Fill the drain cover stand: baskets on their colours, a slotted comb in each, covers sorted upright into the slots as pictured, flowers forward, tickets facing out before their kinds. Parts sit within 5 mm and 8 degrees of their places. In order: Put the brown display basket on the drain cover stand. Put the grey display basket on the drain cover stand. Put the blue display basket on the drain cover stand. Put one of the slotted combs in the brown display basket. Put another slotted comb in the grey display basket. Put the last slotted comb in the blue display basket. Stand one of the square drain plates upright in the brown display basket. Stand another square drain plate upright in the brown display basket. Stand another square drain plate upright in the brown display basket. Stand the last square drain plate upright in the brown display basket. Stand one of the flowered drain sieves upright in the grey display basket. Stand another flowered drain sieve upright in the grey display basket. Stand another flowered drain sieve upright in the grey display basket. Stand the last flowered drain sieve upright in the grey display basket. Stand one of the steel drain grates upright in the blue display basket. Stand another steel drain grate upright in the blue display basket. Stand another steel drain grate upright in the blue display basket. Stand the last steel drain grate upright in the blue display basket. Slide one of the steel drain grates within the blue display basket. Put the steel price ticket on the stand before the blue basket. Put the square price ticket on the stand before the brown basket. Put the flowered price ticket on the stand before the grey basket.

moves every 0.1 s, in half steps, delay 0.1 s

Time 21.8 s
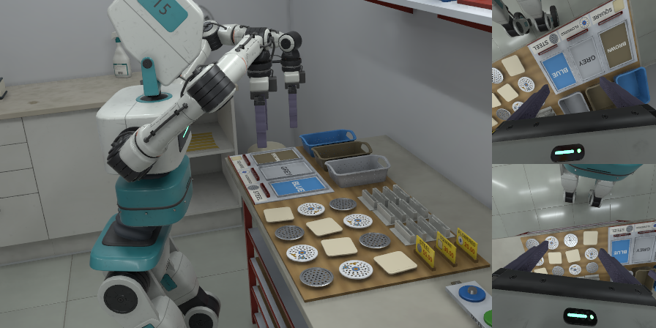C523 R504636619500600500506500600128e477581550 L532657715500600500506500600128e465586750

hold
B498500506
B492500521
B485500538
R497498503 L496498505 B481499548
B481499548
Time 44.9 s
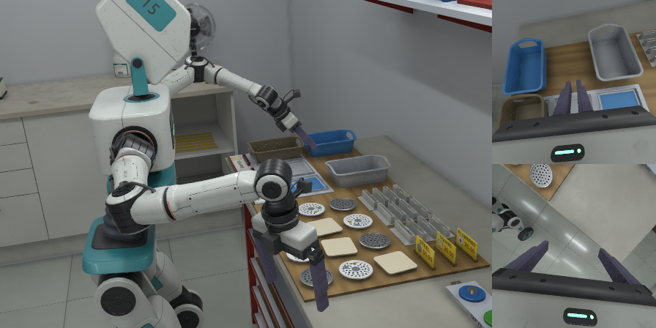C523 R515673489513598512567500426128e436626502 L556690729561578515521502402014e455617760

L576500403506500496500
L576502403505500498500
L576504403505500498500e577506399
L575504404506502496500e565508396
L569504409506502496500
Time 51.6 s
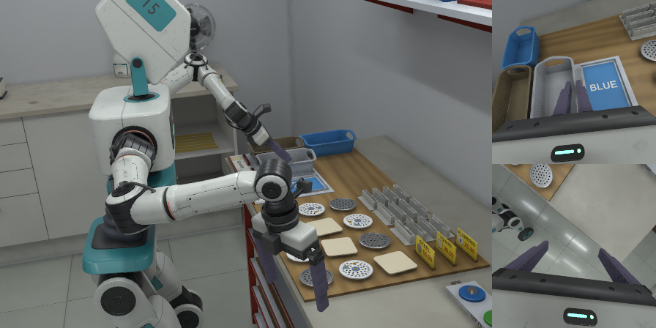C523 R515673489513598512567500426128e436626501 L529691719564574521521509403014e447616765

L576484576
L585490586e495496502
L587494591e506496496
L587496591e516502491
L588498589e525504486
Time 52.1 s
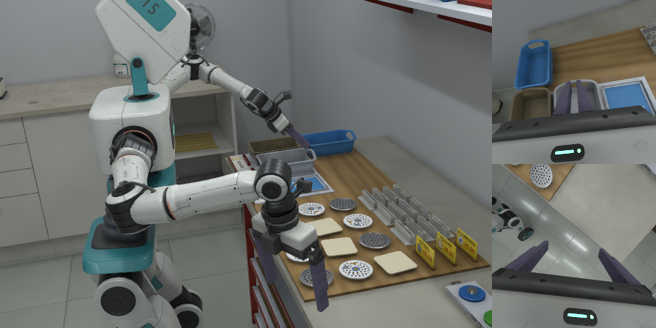C523 R515673489513598512567500426128e436626502 L550688741563575521521509403014e447616765

L587502587e536508479
L580508582e542514475
L563516565e537514476
L545520545
L525516524
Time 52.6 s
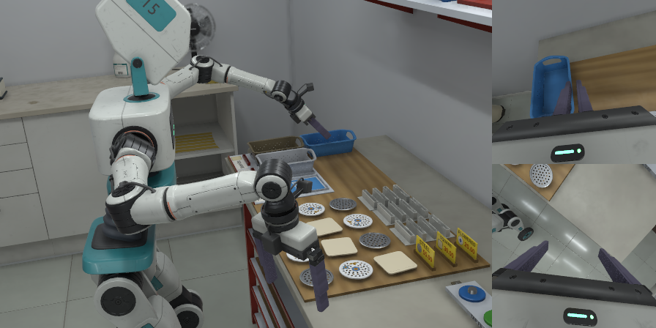C523 R515673489513598512567500426128e436626502 L570690763563575520521509403014e456619759

L508510507
hold
hold
L500502500501500498500
hold
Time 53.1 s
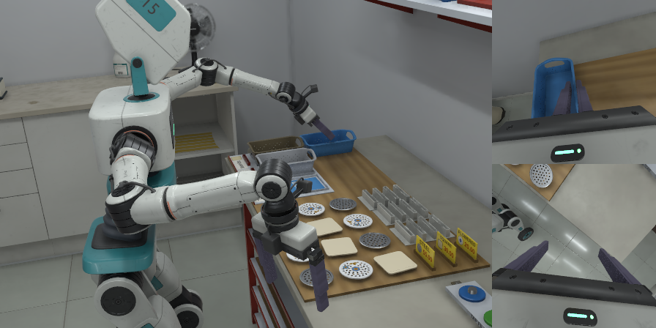C523 R515673489513598512567500426128e436626502 L572692764564574521521509403014e457620758

hold
hold
L499516502
L499534504
L498548506
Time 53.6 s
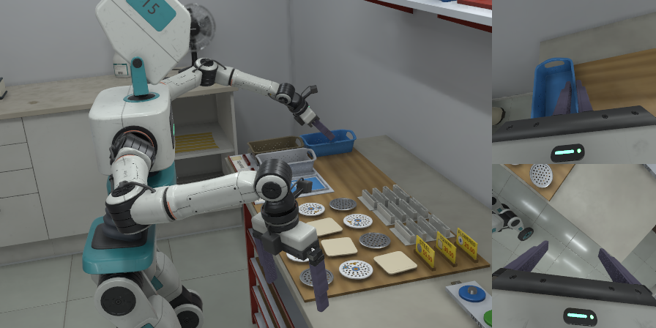C523 R515673489513598512567500426128e436626502 L572694765564574521521509403014e458621758

L498550506502498501500
L499536504
L499516502
hold
hold
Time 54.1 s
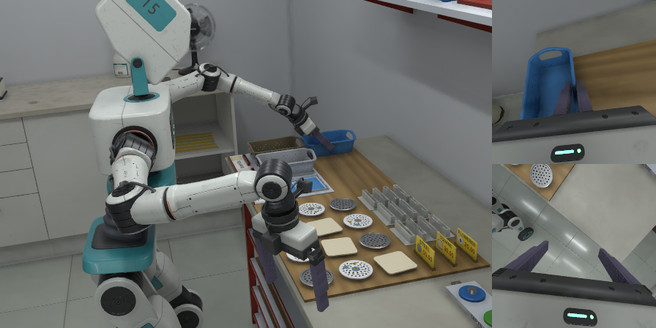C523 R515673489513598512567500426128e436626502 L571703766564574522522510403014e459625757

L501500498500500500486
hold
hold
hold
hold
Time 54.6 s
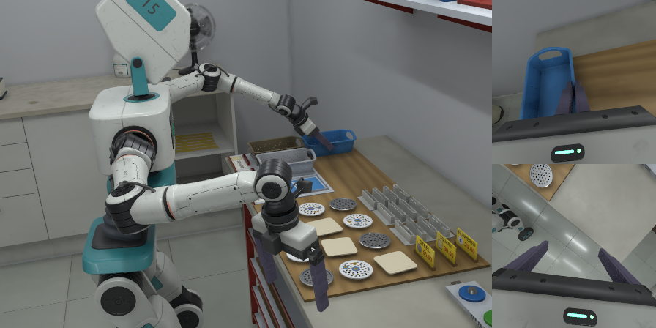C523 R515673489513598512567500426128e436626502 L571703766564574522522510403008e459625757

hold
L500486500
L500466500
L499436497
L493414491e481460510
L485402471e477448509
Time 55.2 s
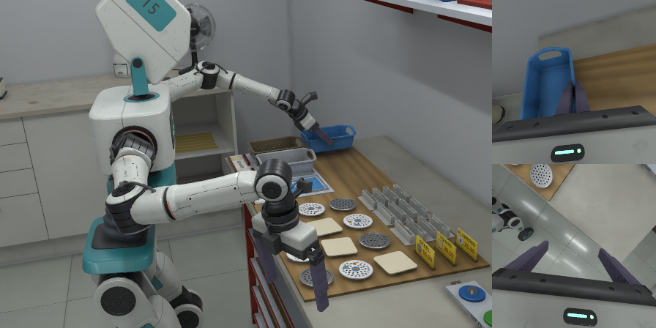C523 R515673489513598512567500426128e436626502 L571694765564574522522510403007e456619759

L477406448
L465432423499500502500
L454462401
L449484393
L448494388e504480491
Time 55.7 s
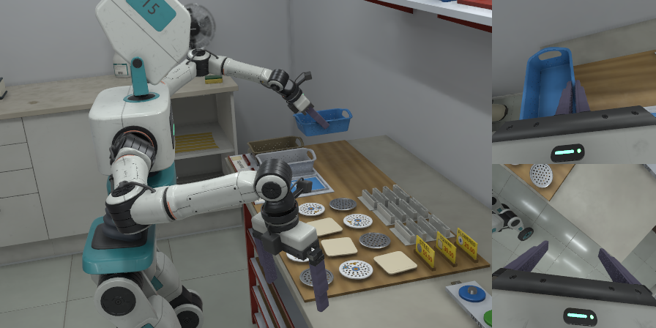C523 R515673489513598512567500426128e436626502 L562675746564574522522510403007e452610760

L449500386e513478483
L447500386e522480476
L447498386e528480470
L449496386e536482462
L449498386e539476455
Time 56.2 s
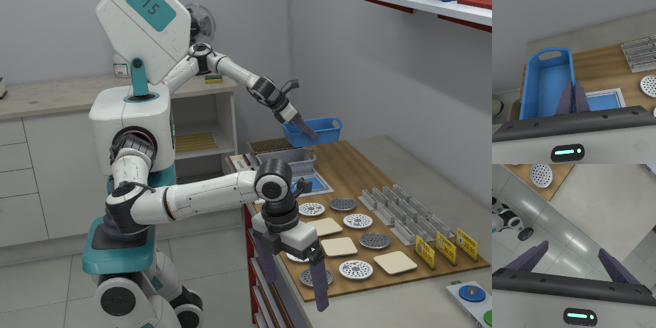C523 R515673489513598512567500426128e436626502 L548674715564574522522510403007e458604753

L448502388500502500500e543478444
L451516393e549492439
L456538406e552506436
L467570430e550524442
L477592453e545540451
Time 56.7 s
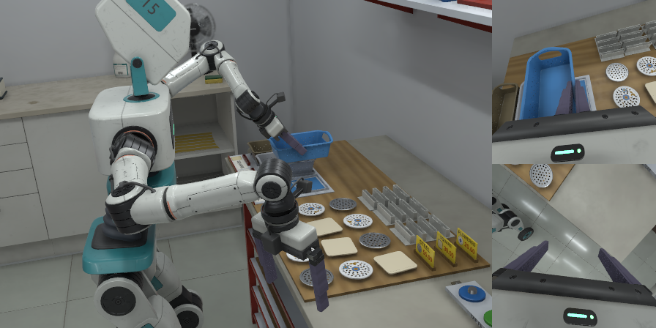C523 R515673489513598512567500426128e436626502 L536680687564574522521510403007e472604737

L488586474
L495564490
L499538497
L500516500
hold
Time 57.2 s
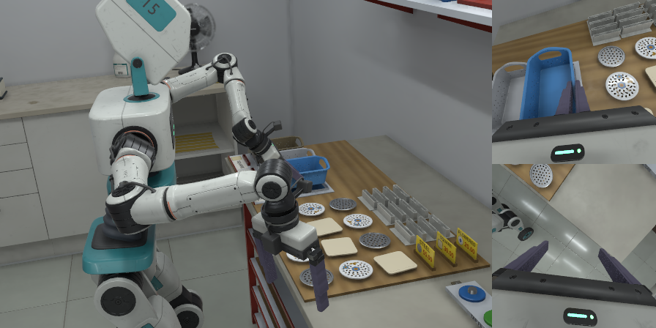C523 R515673489513598512567500426128e436626502 L534697682564574521521510403007e477612733

hold
hold
L502506501
L502514501
L502520501
L500522500
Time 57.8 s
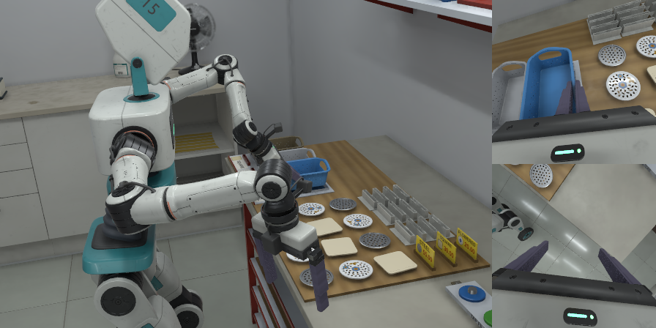C523 R515673489513598512567500426128e436626502 L534699682564574521521510403007e478614732

L500516500
L500508500500500500510
L500502500500500500506
hold
hold
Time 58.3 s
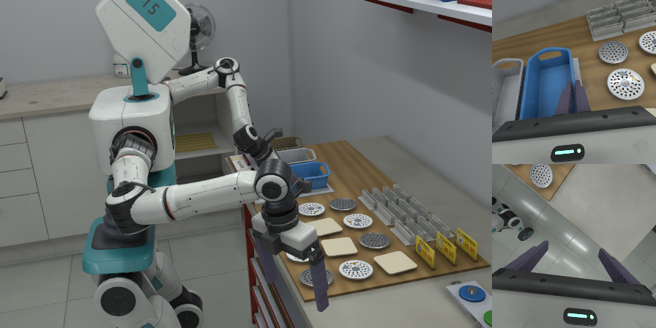C523 R515673489513598512567500426128e436626502 L534702682564574521521510403017e478616732

hold
L500500500
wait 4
L501488498
L501474498
L500462496e493472502
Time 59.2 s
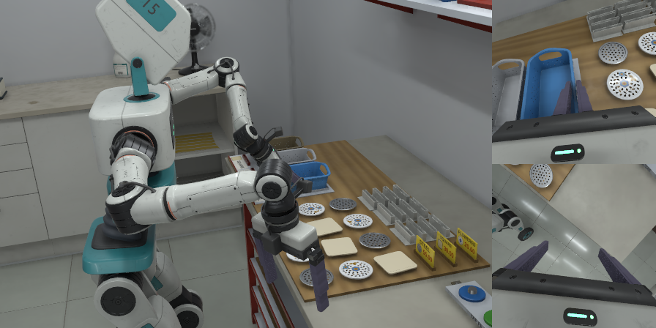C523 R515673489513598512567500426128e436626502 L534700682564574521521510403013e478614732

L499458497499500502500e490466503
L495464513499500504500
L489472534495502507540
L479470561493504512540
L471464581494506517540
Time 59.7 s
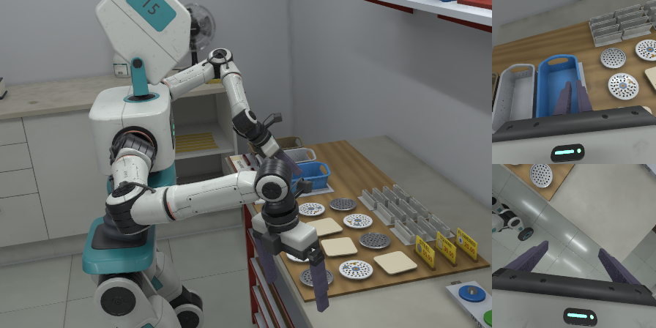C523 R515673489513598512567500426128e436626502 L532690689560578518519508402013e470607742

L465460592491506518540
L463460597491506518540e394490592
L465460598493506519524
L467464592493504519500
L473474575494504517500
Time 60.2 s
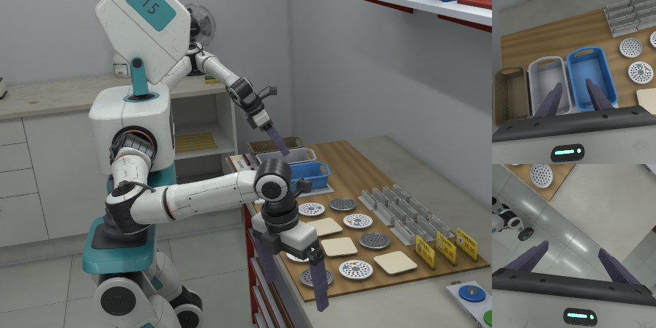C523 R515673489513598512567500426128e436626502 L522679714547588508513502401060e442607765

L481484555496504511500
L488492532498502506500
L495498513
hold
hold
